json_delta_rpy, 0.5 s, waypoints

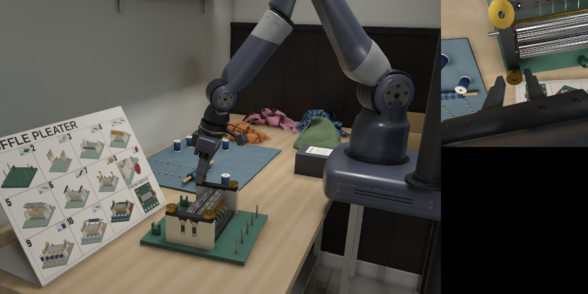R 468 226 106, 22 6 -97, -24 97 0, 36. Base. Camera 5 1119 510, 40 -87 -31, -91 -42 2

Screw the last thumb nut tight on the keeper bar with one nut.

{"arm": {"position": {"x": -0.7, "y": 0.8, "z": 1.0}, "rotation": {"roll": -3.0, "pitch": 11.7, "yaw": -0.4}}, "base": {"forward": 0.1, "left": -0.1, "turn_left": 0.0}}
